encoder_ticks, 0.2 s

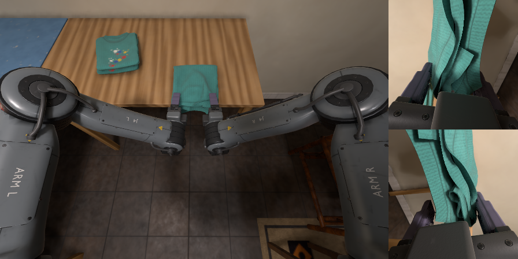R joints 100 9 -134 108 -56 -80 100, 588 -76 -5, 98 4 -21, 21 0 98, 70. L joints 100 8 -134 107 -57 -80 101, 590 71 -5, 98 -4 -21, -21 0 -98, 70. Torso joints 370. Base. Head 0 66. Camera 220 0 540, 41 0 -91, 0 -100 0
3189,2150,522,3275,1409,1138,3190,70,3187,2144,527,3267,1400,1143,3193,70,370,0,0,2048,2048,2798

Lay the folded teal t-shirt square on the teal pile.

3183,2155,528,3277,1404,1131,3187,48,3164,2157,551,3264,1381,1122,3185,60,370,0,0,2048,2047,2798
